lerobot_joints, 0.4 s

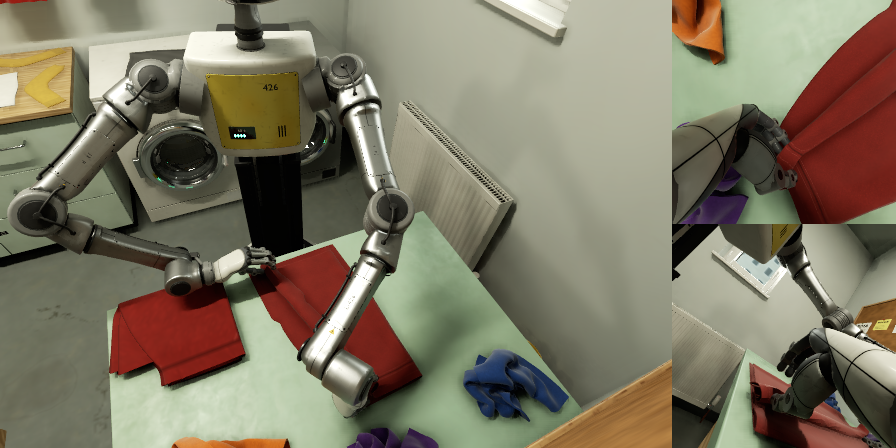R joints 50 52 -110 111 26 35 9, 344 -20 849, -14 74 -66, -12 65 75, 35, tips 14 25 134, 25 76 135, 7 76 135, -11 77 131. L joints 68 22 -75 49 73 -84 -24, 709 214 838, -32 67 -67, -29 60 75, 35, tips 14 -25 134, 25 -76 136, 6 -76 135, -11 -77 131. Torso joints 781. Base. Camera 980 61 1748, -65 12 -75, 14 99 5
{"right_j1.pos": 49.7, "right_j2.pos": 52.4, "right_j3.pos": -110.1, "right_j4.pos": 111.4, "right_j5.pos": 25.8, "right_j6.pos": 35.4, "right_j7.pos": 9.5, "right_grip.pos": 34, "right_thumb_x.pos": 14.4, "right_thumb_y.pos": 24.9, "right_thumb_z.pos": 134.0, "right_index_x.pos": 25.0, "right_index_y.pos": 76.2, "right_index_z.pos": 134.9, "right_middle_x.pos": 6.7, "right_middle_y.pos": 76.3, "right_middle_z.pos": 135.1, "right_ring_x.pos": -11.3, "right_ring_y.pos": 76.6, "right_ring_z.pos": 131.4, "left_j1.pos": 67.9, "left_j2.pos": 22.2, "left_j3.pos": -75.0, "left_j4.pos": 49.2, "left_j5.pos": 73.4, "left_j6.pos": -83.5, "left_j7.pos": -23.5, "left_grip.pos": 34, "left_thumb_x.pos": 14.4, "left_thumb_y.pos": -25.0, "left_thumb_z.pos": 133.9, "left_index_x.pos": 25.1, "left_index_y.pos": -76.3, "left_index_z.pos": 135.5, "left_middle_x.pos": 6.4, "left_middle_y.pos": -75.8, "left_middle_z.pos": 135.3, "left_ring_x.pos": -11.1, "left_ring_y.pos": -76.9, "left_ring_z.pos": 131.3, "t1.pos": 780.5, "forward.pos": 0.0, "left.pos": 0.0, "turn_left.pos": 0.0}

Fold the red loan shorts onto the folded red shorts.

{"right_j1.pos": 51.8, "right_j2.pos": 55.2, "right_j3.pos": -111.0, "right_j4.pos": 113.7, "right_j5.pos": 25.0, "right_j6.pos": 33.6, "right_j7.pos": 11.0, "right_grip.pos": 51, "right_thumb_x.pos": 12.7, "right_thumb_y.pos": 14.5, "right_thumb_z.pos": 134.0, "right_index_x.pos": 25.0, "right_index_y.pos": 86.9, "right_index_z.pos": 135.0, "right_middle_x.pos": 6.8, "right_middle_y.pos": 86.9, "right_middle_z.pos": 135.1, "right_ring_x.pos": -11.3, "right_ring_y.pos": 87.7, "right_ring_z.pos": 131.4, "left_j1.pos": 68.3, "left_j2.pos": 22.3, "left_j3.pos": -73.6, "left_j4.pos": 50.4, "left_j5.pos": 73.8, "left_j6.pos": -83.0, "left_j7.pos": -22.9, "left_grip.pos": 53, "left_thumb_x.pos": 12.7, "left_thumb_y.pos": -15.0, "left_thumb_z.pos": 133.9, "left_index_x.pos": 25.1, "left_index_y.pos": -86.4, "left_index_z.pos": 135.5, "left_middle_x.pos": 6.4, "left_middle_y.pos": -92.6, "left_middle_z.pos": 135.1, "left_ring_x.pos": -11.1, "left_ring_y.pos": -87.0, "left_ring_z.pos": 131.3, "t1.pos": 780.6, "forward.pos": 0.0, "left.pos": 0.0, "turn_left.pos": 0.0}
